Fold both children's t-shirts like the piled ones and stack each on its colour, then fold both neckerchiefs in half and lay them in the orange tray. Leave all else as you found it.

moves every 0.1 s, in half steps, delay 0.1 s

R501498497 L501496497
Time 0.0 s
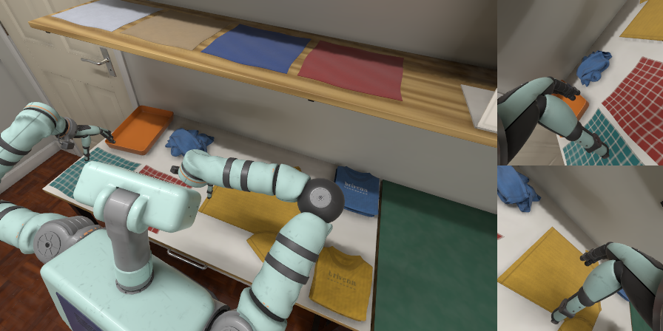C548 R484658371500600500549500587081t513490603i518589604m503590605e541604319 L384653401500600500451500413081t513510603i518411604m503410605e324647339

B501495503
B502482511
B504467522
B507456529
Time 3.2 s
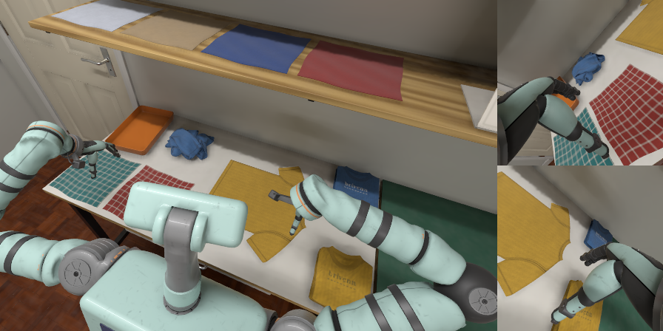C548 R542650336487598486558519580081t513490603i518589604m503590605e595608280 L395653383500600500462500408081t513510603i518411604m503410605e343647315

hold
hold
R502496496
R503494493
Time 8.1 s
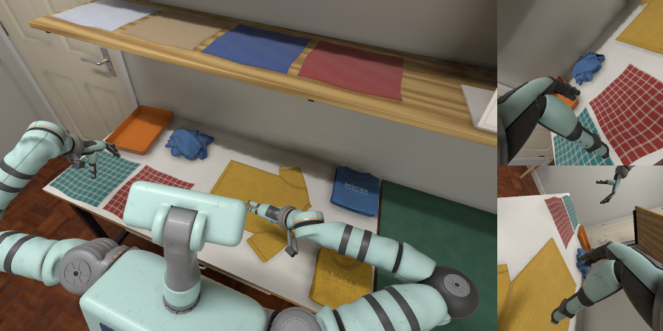C548 R520678352499593537415479549081t513490603i518589604m503590605e601627286 L395653384500600500462500408081t513510603i518411604m503410605e343647315

R504540452447532506500e498506516
R504528459459524503500e499504513
R503520467469516501500e498504511
R502510477480510499500e498502508
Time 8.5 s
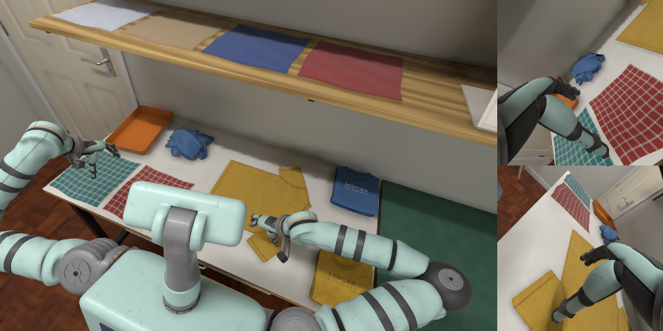C548 R521685342499600507426495567081t513490603i518589604m503590605e601628287 L395653384500600500462500408081t513510603i518411604m503410605e343647315

R501502487490506499500
hold
hold
hold
hold
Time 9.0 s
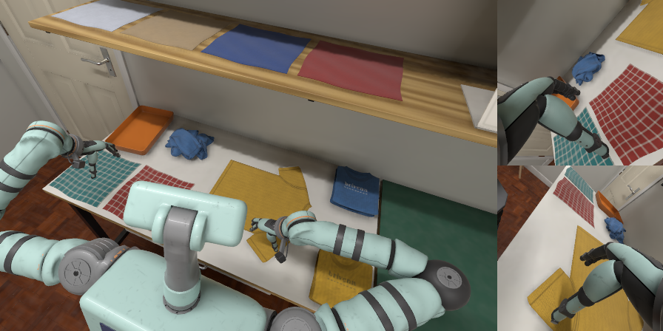C548 R521686340500600500429500570081t513490603i518589604m503590605e601628288 L395653384500600500462500408081t513510603i518411604m503410605e343647315

hold
hold
R500498500
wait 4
L504500499499502498500
L511508502498508497500
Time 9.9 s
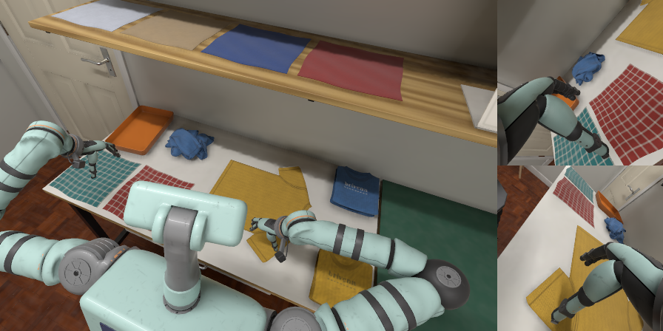C548 R521686340500600500429500570081t513490603i518589604m503590605e601628289 L395653384500600500462500408081t513510603i518411604m503410605e343647315

L519516504498512497500e502518518
L528522506497516495500e503528527
L536526508497522492500e507530533
L546530508496526491500e507526533
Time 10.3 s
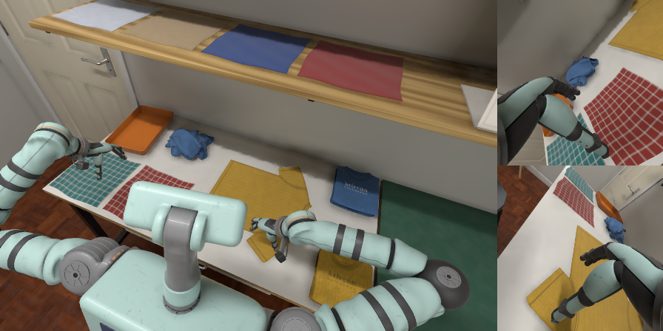C548 R521686340500600500429500570081t513490603i518589604m503590605e600628288 L400658385504600497452499412081t513510603i518411604m503410605e344652321

Re502504503 L556536509495530489500e513532542
L566534509495536489500e517536551
L575534508498540489500e520536556
L584534505500544488500e529530562
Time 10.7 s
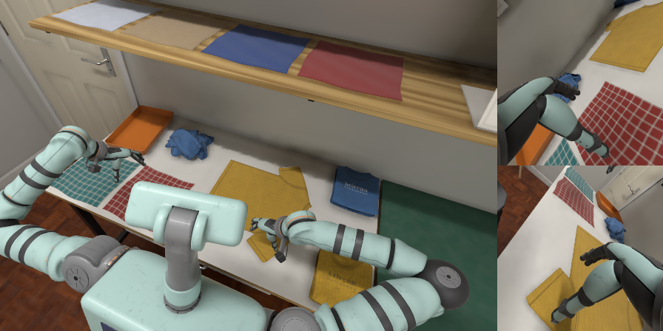C548 R521686341500600500429500570081t513490603i518589604m503590605e601628288 L413666388510599492431501427081t513510603i518411604m503410605e348659331

L591532500500546488500e530526564
L594528494502548492500e535518568
L599526490503548493500e540516572
L598520486505548492500e546504570
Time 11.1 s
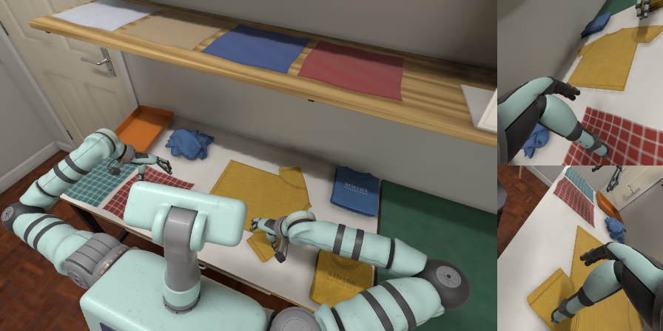C548 R521686340500600500429500570081t513490603i518589604m503590605e600628289 L431673388512598488412505452081t513510603i518411604m503410605e353663342

L593520482506548494500e545498566
L586518477507546496500e546492563
L577516476509544499500e547484560
L568516477510542501500e548478555
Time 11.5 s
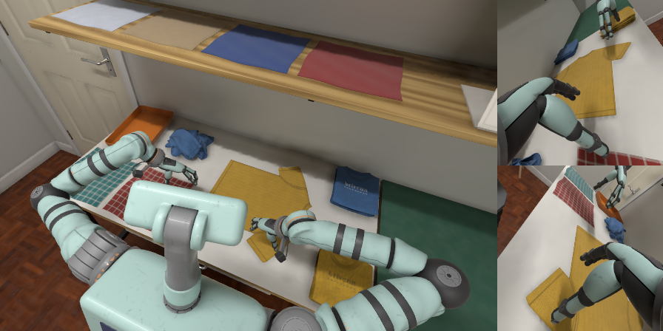C548 R521686340500600500429500570081t513490603i518589604m503590605e600628288 L452678385511599487401509487081t513510603i518411604m503410605e363661357

L560514478510538501500e545472547
L548512478510532501500e540468539
L538512482508528502500e535468532
L531510485509526503500e529468526
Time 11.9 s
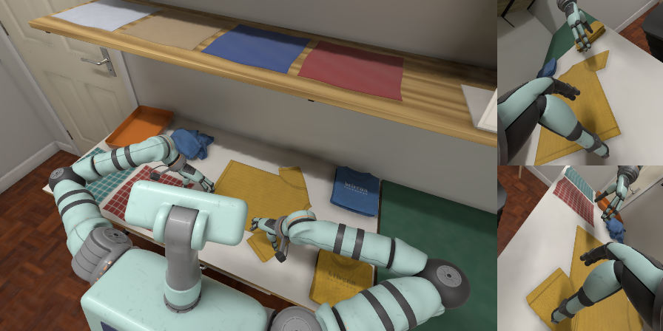C548 R521686340500600500429500570081t513490603i518589604m503590605e600628288 L466683380505600492402506520081t513510603i518411604m503410605e374653369

L523508487509522503500e526470521
L516508492507516503500e520474516
R499496498 L511506495505512504500e515478512
L507502496504510502500e517484511
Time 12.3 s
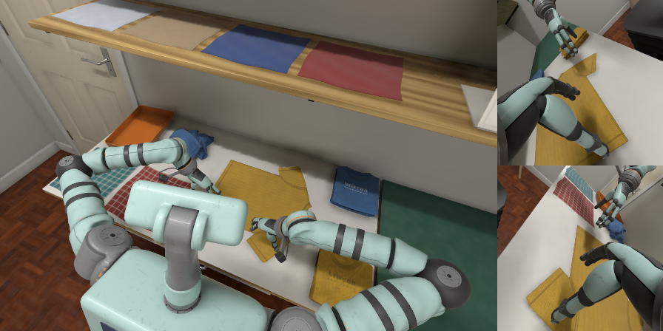C548 R521686340500600500429500570081t513490603i518589604m503590605e600628288 L470686379502600497406502534081t513510603i518411604m503410605e378647372

L502500496503506501500e512490507
L501500497503502501500
hold
hold
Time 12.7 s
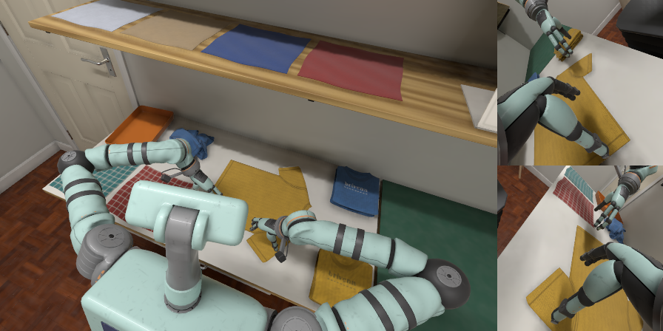C548 R521686340500600500429500570081t513490603i518589604m503590605e600628288 L471687378500600500408500538081t513510603i518411604m503410605e380644374

hold
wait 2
L501494497
hold
hold
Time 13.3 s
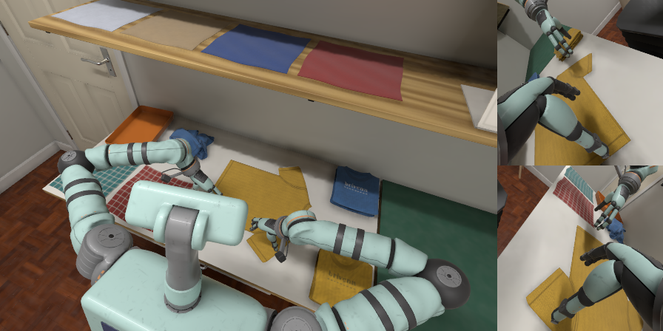C548 R521686340500600500429500570081t513490603i518589604m503590605e600628288 L472686378500600500408500538081t513510603i518411604m503410605e380644374

hold
R499514498t500504501i500496501m500496500 L499514498t500496501i500504501m500504500
R497530499500502500500t500510501i500490501m500490500 L499530498t500490501i500510501m500510500
R496534501500504500500t500511501i500487501m500488500 L499534498t500489501i500513501m500512500
R496534501t500512500i500488500m500488500 L499534498t500488500i500512500m500512500
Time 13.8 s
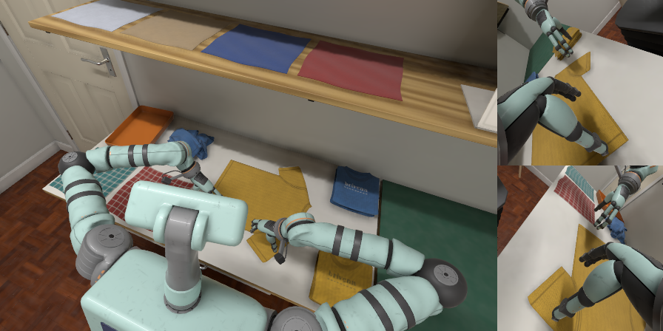C548 R521690341500600500429500571078t513494604i518584605m503585605e601630290 L471690378500600500408500538077t513506604i518416605m503415605e380646374

R496534501500502500500t500511500i500490500m500488500 L499534498t500489500i500510500m500512500
R497534499500504500500t500505500i500498500m500498500 L499532498t500495500i500502500m500502500
R499526498t501519498i500488499m500493499 L499524498t501481498i500512499m500507499
R499518498t500501500i500500499m500499500 L499518498t500499500i500500499m500501500
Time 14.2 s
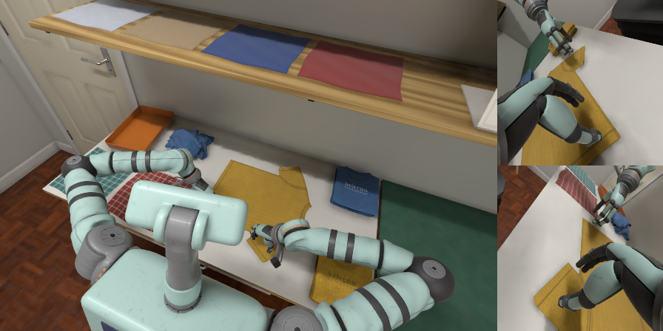C548 R520699341500600499431500573052t513508605i518571606m503572605e601637293 L471699378500600500408500538051t513492605i518429606m504428605e380651374

R498516497t501516498i500490499m500492499 L501516497t501484498i500510499m500508499
R499516498t499495500i500503500m500499500 L501516497t499505500i500497500m500501500
R501516497 L499516498
R501514497 L499514498
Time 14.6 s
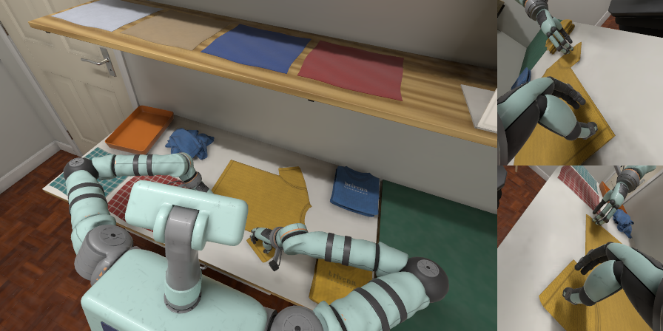C548 R520703341500600499431500573038t513516604i518565605m504567605e601640294 L471703378500600500408500538037t513484604i518435605m504433605e380653374

R499512498 L501510497
R499508498 L501506497
R499504498 L499504498
R499504498 L499504498
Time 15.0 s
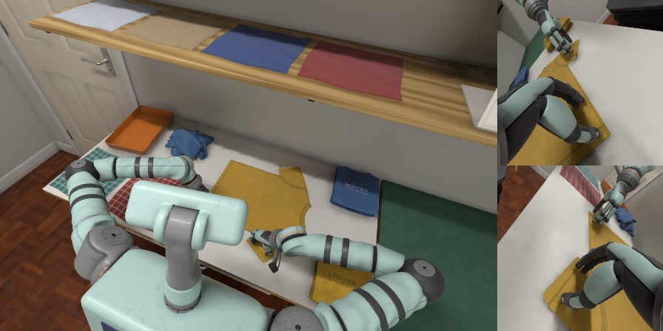C548 R520706341500600499431500573045t512511604i518568605m504568605e601642295 L471706378500600500408500538045t512489604i518432605m504432605e380654374

hold
hold
hold
R501500497 L501500497
R501502497 L501502497
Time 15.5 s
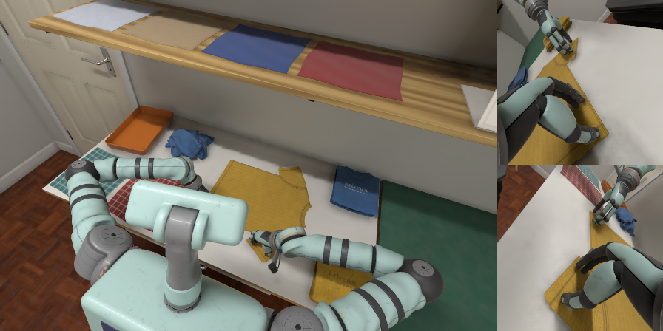C548 R520707341500600499431500573045t512511604i518568605m504568605e601643295 L471707378500600500408500538045t512489604i518432605m504432605e380655374

R499504498 L499504498
R499504498 L499504498
R499502498 L499502498
R499502498 L501502497
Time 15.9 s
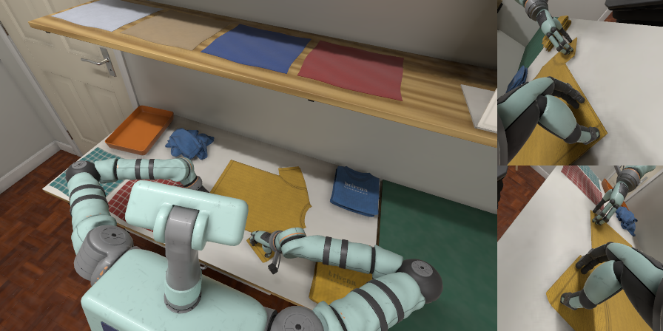C548 R520708341500600499431500573045t512511604i518568605m504568605e601644295 L471708378500600500408500538045t512489604i518432605m504432605e380656373

hold
L499500498
hold
Rm500501501 Lt501500501m500499501
hold
R499502498 L499502498
R499504498 L499504498t501501500
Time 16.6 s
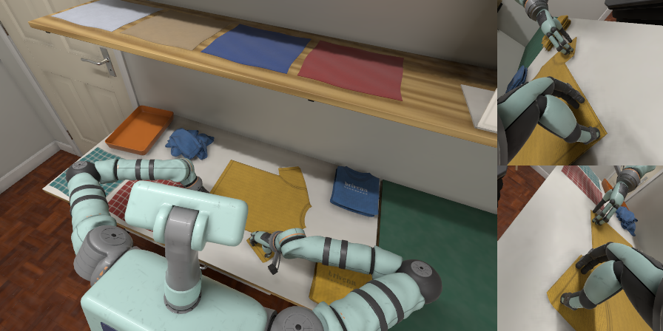C548 R520708341500600500431500573046t512511604i518568605m503568605e601644295 L471708378500600500408500538045t512489605i518432605m504432605e380656374

Ri500500501
hold
Rt501499501 Lm500498501
hold
Rt501503500i500498499m500498500 Lt501498500i500503500m500502500
Rt500505500i500495500m500495500 Lt501495500i500505500m500505500
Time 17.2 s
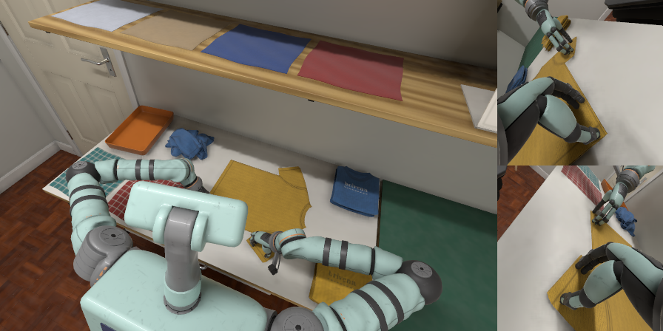C548 R520708341500600500431500573045t512510605i517568606m503568605e601645295 L471708378500600500408500538045t512490605i518432605m503432605e380656374

R501502497i500495500 L499502498i500505500
Rt500505500i500495500m500495500 Li500505500m500505500
Rt500504500i500494500m500495500 Lt500495500i500505500m500505500
Rt500505500i500494500m500495500 Li500505500m500505500
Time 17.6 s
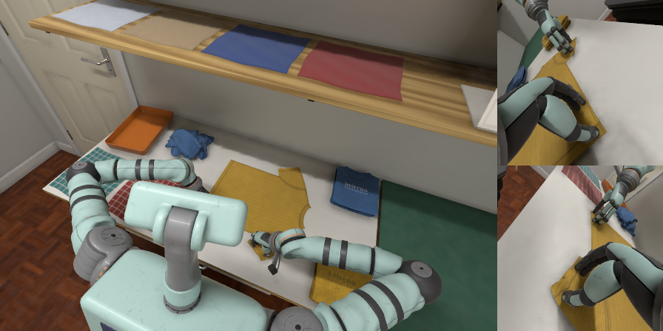C548 R520708341500600500431500573036t512514605i517563605m503563605e601645295 L471708378500600500408500538037t512487605i518438605m504437605e380656374

Ri500494500m500495500 Lt500495500i500504500m500505500
Rt500505500i500494500m500495500 Lt500495500i500504500m500505500
Rt501505500i500494500m500495500 Lt501495500i500504500m500505500
Rt501506500i500494500m500495500 Lt501494500i500505500m500505500
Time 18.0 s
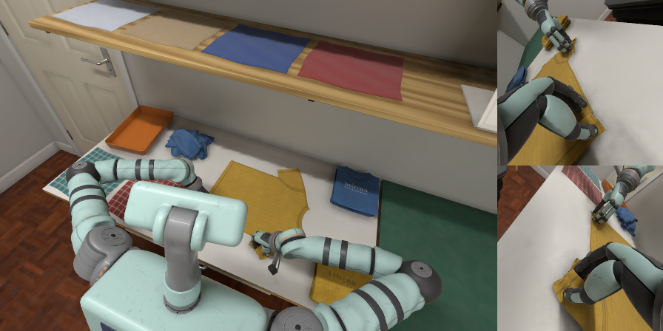C548 R520708341500600500431500573026t512519605i517556606m503558605e601645295 L471708378500600500408500538029t512484605i518442605m504443605e380656374

Rt500506500i500494500m500495500 Lt501494500i500505500m500505500
Rt500506500i500494500m500495500 Lt500494500i500505500m500505500
Rt500506500i500494500m500494500 Lt500494500i500505500m500505500
Rt500506500i500493500m500494500 Lt500493500i500505500m500506500
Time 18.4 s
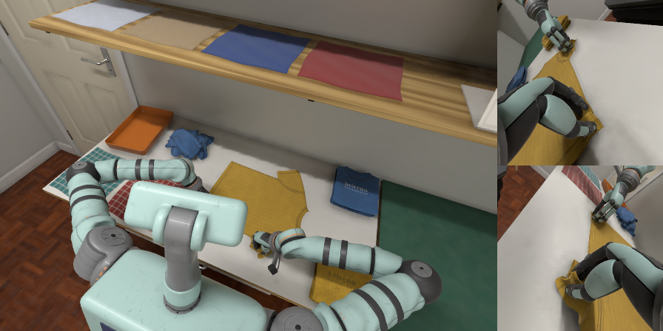C548 R520708341500600500431500573014t513525605i517550606m503554606e601645295 L471708378500600500408500538019t512479605i518448605m504447606e380656374

Rt500506499i500493499m500494499 Lt500494500i500505500m500506500
R502504499500500500500t500507499i500492498m500493499 Lt500493500i500506500m500506500
Ri500493498m500496499 Lt500493499i500506500m500501499
Rt500504500m500499500 Lt500493499i500506499
